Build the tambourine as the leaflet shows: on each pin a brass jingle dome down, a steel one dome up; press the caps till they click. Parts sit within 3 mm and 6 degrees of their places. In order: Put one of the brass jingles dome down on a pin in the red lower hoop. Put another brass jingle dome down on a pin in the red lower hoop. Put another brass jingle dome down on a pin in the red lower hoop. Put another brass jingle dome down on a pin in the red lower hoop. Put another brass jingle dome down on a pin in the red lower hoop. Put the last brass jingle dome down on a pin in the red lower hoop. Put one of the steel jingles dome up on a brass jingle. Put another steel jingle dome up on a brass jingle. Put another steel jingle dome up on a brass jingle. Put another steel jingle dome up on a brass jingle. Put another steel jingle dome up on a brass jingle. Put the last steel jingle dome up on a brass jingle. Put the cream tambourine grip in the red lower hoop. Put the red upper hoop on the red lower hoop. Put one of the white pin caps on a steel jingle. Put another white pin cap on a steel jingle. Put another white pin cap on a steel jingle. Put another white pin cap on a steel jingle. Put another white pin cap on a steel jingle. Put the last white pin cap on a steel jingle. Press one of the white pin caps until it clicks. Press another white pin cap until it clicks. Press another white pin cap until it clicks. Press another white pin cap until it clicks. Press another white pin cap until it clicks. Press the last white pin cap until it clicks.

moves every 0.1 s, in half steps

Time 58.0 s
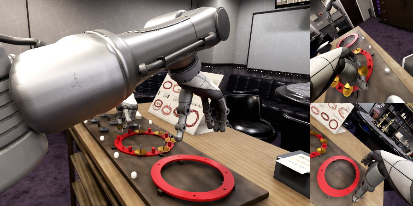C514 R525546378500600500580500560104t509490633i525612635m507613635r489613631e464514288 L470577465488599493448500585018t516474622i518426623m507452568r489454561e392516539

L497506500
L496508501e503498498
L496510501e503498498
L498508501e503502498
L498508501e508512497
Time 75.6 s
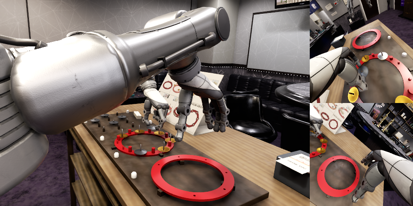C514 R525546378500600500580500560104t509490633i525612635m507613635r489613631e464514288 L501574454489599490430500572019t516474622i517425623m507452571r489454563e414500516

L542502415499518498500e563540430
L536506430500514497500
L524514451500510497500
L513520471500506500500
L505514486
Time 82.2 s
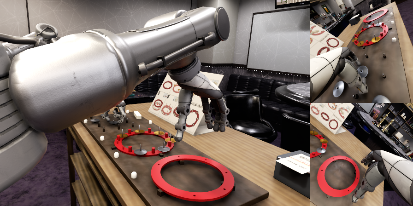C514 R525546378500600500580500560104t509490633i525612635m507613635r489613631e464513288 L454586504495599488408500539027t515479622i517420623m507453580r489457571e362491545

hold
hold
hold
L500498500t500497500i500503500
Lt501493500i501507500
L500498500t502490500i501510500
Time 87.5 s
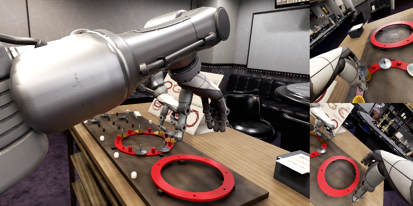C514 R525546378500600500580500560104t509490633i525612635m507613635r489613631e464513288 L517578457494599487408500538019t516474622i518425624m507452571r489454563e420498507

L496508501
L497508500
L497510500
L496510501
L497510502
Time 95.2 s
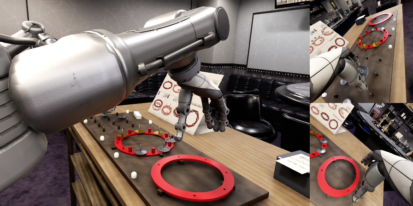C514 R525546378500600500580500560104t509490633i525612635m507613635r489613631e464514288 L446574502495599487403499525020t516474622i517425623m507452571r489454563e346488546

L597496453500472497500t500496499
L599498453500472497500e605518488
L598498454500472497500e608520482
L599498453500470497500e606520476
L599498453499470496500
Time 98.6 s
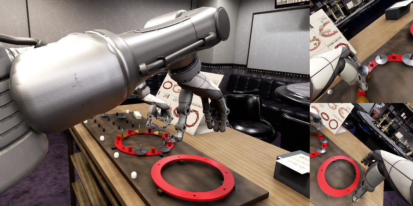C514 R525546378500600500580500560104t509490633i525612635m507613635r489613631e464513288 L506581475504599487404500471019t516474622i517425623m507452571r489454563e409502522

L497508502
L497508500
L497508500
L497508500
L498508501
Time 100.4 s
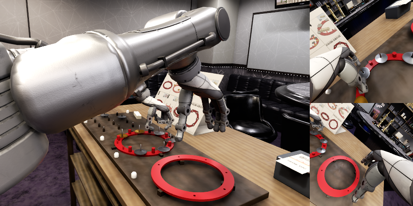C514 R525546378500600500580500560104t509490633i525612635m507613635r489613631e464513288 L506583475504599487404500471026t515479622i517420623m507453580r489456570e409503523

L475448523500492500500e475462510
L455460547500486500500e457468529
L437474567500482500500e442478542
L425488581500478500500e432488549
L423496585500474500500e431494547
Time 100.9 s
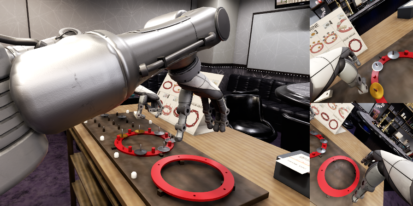C514 R525546378500600500580500560104t509490633i525612635m507613635r489613631e464514288 L495574488506599488409501458027t515479622i517419623m507453580r489457571e396496531

L422500583498472501500e430494543
L424500582500472503500
L422500583501472502500
L423500585501474502500
L421502586498474501500e425500529
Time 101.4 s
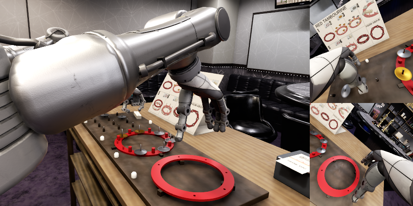C514 R525546377500600500580500560104t509490633i525612635m507613635r489613631e464514288 L475573510509599489422501437027t515479622i517419623m507453580r489457571e376495542

L425508584498476501500e429500524
L435522571501478502500
L446540556501482502500
L469548535501488502500
L484548516
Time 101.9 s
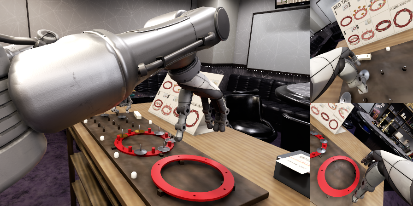C514 R525546378500600500580500560104t509490633i525612635m507613635r489613631e464514288 L461581526511599491434500425027t515479622i517419623m507453580r489457571e362499548

L495536504500498500500
L497522500500498500500
L497508500
hold
hold
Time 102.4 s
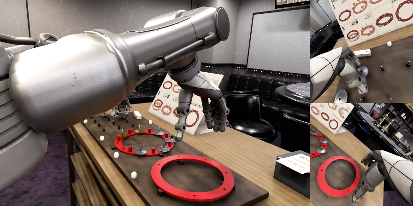C514 R525546378500600500580500560104t509490633i525612635m507613635r489613631e464514288 L460586527510599491435500424027t515479622i517419623m507453580r489457571e363502548

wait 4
L499498498
hold
hold
hold
Lt500496500i500503500
L497498502t501493500i501507500
Lt501490500i501510500
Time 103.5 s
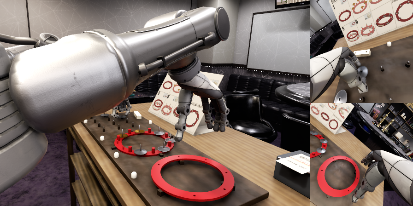C514 R525546378500600500580500560104t509490633i525612635m507613635r489613631e464514288 L460586526510599491435500424023t515476622i517422623m507453580r489457571e363502548

Lt500498500i500502500
Lt500496499i500503499m500500498r500500498
L498502501t501493498i501506498m500500496r500500497
Lt501492498i501507498r500500497
Lt501491499i501508498m500500497r500500497
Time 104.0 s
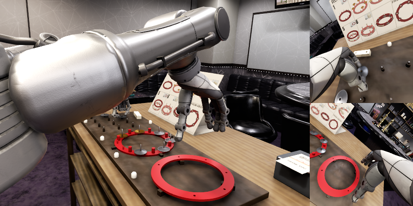C514 R525546378500600500580500560104t509490633i525612635m507613635r489613631e464514288 L460586527510599491435500424019t516475622i517425623m507453577r489456569e363502548

Lt501491499m500500497r500500497
hold
Lt501492498i501507498m500500497r500500497
L498500501t501492498i501506498m500500497r500499497
L498496501t501493498m500500497
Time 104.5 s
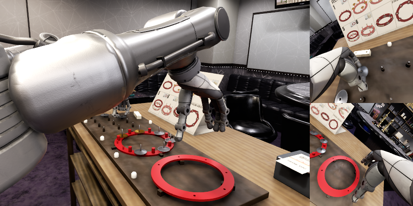C514 R525546378500600500580500560104t509490633i525612635m507613635r489613631e464514288 L460586527510599491435500424019t516474622i517425624m507453573r489456564e363502548

L498490501t501494499i501505499m500500497r500499498
L499484498m500499498r500499498
L499474498r500499499e501482494
L501464494500498500500
L506458484500496500500m500500501
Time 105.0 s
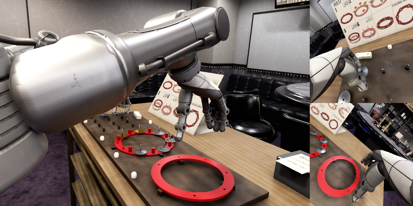C514 R525546378500600500580500560104t509490633i525612635m507613635r489613631e464514288 L460582527511599491435500424019t516474623i518425624m507452570r489455562e363499548

L514456468500494500500r500500501
L526466447500490500500
L535476428500488500500e577480470
L542488415500486500500e597486460
L547494407500484500500m500500501e605490451
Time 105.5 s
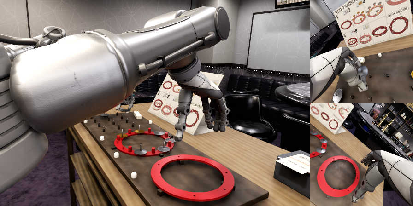C514 R525546378500600500580500560104t509490633i525612635m507613635r489613631e464514288 L468574512512599492443500418019t516474623i518425624m507452570r489455563e376494542

L547498405500482500500e608498445
L545498406500482500500e605496434
L545500408500484500500
L543502412500486500500
L537506424500488500500
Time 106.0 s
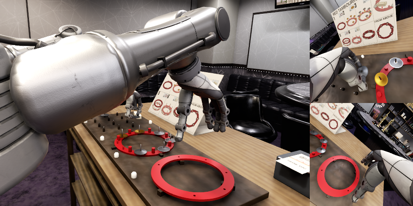C514 R525546377500600500580500560104t509490633i525612635m507613635r489613631e464514288 L481574488512599494456500410019t516474623i518425624m507452571r489455563e402493526

L528510440502492499500
L516516461502494499500
L508518480e525510477
L501512492
hold
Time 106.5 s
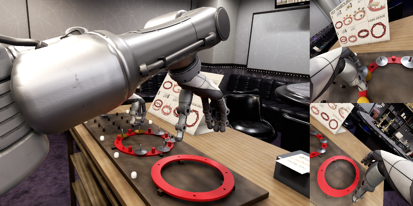C514 R525546378500600500580500560104t509490633i525612635m507613635r489613631e464514288 L486578478513599495461501408019t516474623i518425624m507452571r489455563e411495517

hold
hold
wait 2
L497498502
L495500504
L495504504
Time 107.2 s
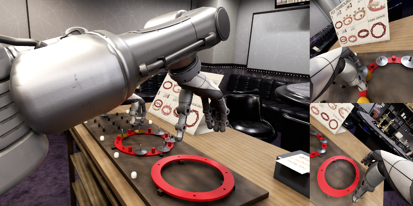C514 R525546378500600500580500560104t509490633i525612635m507613635r489613631e464514288 L485578478513599495460501408019t516474623i518425624m507452571r489455563e411496518

L497508502
L497510500
L497510500
L497510500
L498510501
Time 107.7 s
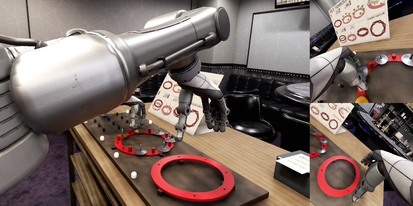C514 R525546378500600500580500560104t509490633i525612635m507613635r489613631e464514288 L485581478513599495460501408019t516474623i518425624m507452571r489455563e412497518

L498510501
L497508502
L496508501
L496508501
L497510500
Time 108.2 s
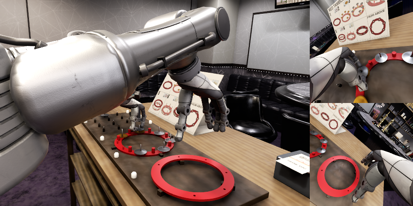C514 R525546378500600500580500560104t509490633i525612635m507613635r489613631e464514288 L485584478513599495460501408019t516474623i518425624m507452571r489455563e412499518

L498508501
L498504501
hold
hold
Li500505498r500500501
Lt500497499i500502499m500501502r500501503
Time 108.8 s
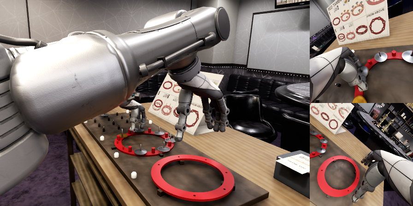C514 R525546378500600500580500560104t509490633i525612635m507613635r489613631e464514288 L485585478513599495460501408019t516474623i517425624m507452571r489455563e413500518

Lt500502499i500498499m500501506r500501505
Lt499505500i499495500m500501508r500502507
L497484502i499495500
L495468504t499505500
L488452511500506500500t500502500m500500501r500500501
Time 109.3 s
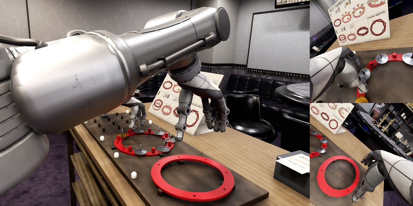C514 R525546378500600500580500560104t509490633i525612635m507613635r489613631e464514288 L485581479513599495460501408026t515479622i517420624m507453580r489457571e412499518

L478450521500512500500e465466523
L458460545500520500500e439468546
L441474565498526501500
L432486576498532501500
L428494579500536500500
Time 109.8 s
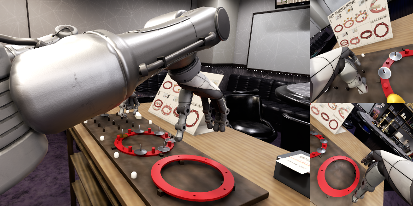C514 R525546378500600500580500560104t509490633i525612635m507613635r489613631e464513288 L472574493511599492441500419027t515479622i517420624m507453580r489457571e393493532

L432498576500538500500e381508568
L434500572500538500500e379508558
L437500570498536501500e381508546
L437500570498536501500e379510538
L435498571500536500500e377504527
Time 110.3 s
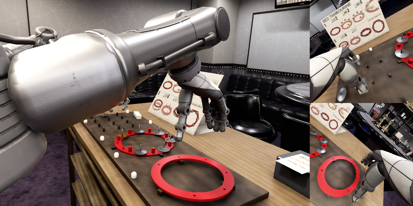C514 R525546378500600500580500560104t509490633i525612635m507613635r489613631e464513288 L456574511508599489417500444027t515479622i517420624m507453580r489457571e361495547

L434498572500536500500
L432502576498536501500
L432508576498534501500
L440524568499530498500
L455538550499524498500
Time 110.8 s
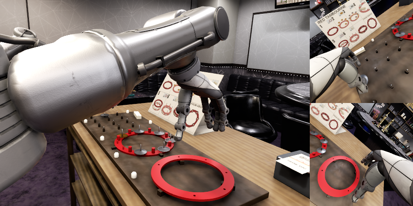C514 R525546378500600500580500560104t509490633i525612635m507613635r489613631e464514288 L440577529505599487404501471027t515479622i517420624m507453580r489457571e333496549

L472548530500516500500
L487546512501508502500
L497534502
L500518500500500500500
L497506500
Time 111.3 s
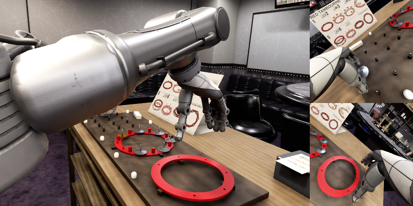C514 R525546378500600500580500560104t509490633i525612635m507613635r489613631e464514288 L437586532503599487403500476027t515479622i517420624m507453580r489457571e331500550

hold
hold
L499500498
hold
Lt500498500i500502500
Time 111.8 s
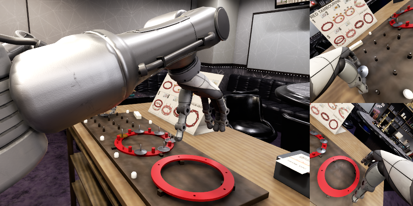C514 R525546378500600500580500560104t509490633i525612635m507613635r489613631e464514288 L437586532503599487403500476027t515479622i517420624m507453580r489457571e331500550

L499498498t501495500i501506500
L500498497500502500500t501491500i501509500
Lt501494500i501505500
Lt500499499i500502499
Lt500497499i501503498m500500498r500500498
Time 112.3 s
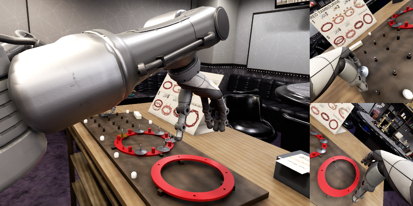C514 R525546378500600500580500560104t509490633i525612635m507613635r489613631e464514288 L437586532503599487403500477020t515475622i517425623m507453580r489457571e331500550

Lt501493499i501506498m500500496r500500497
Lt501492499i501507498r500500497
Li501507498m500500497r500500497
Lt501492498i501507498m500500497r500500497
Lt501492498m500500497r500500497
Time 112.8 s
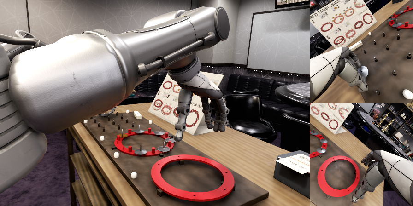C514 R525546378500600500580500560104t509490633i525612635m507613635r489613631e464514288 L437586532503599487403500477019t515475622i518426623m507453574r489457566e331500550

hold
Lt501493499i501506499m500500497r500499497
L499496498t501494499m500500497r500499497
L499490498t500494499i500505499m500500497e502490499
L499482498m500499498r500499499e500486497
L500468497t500495499r500498499e499482496
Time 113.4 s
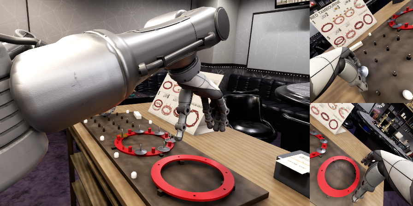C514 R525546378500600500580500560104t509490633i525612635m507613635r489613631e464514288 L438584532503599487403500477019t515475622i517426624m507453570r489455562e331499549

L503458490m500499500r500499500
L510454476
L518458457m500500501r500500501
L530468432
L539482413i501504499m500500501r500500501
